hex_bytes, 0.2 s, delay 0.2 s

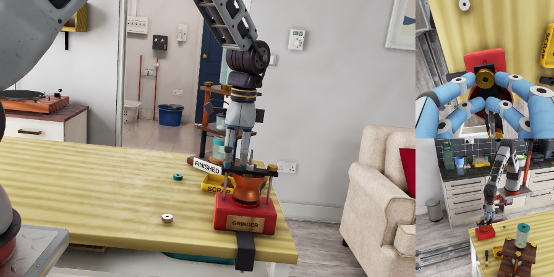R 96 288 867, 0 100 0, 15 0 99, 22, tips 18 -18 147, 18 20 146, -18 8 143, -18 -8 143. Base. Camera 454, 3 26 96, 100 -10 0

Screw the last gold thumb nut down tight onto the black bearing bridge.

7F68187F3800800800B708007DA801800836800800889827800777827800800800
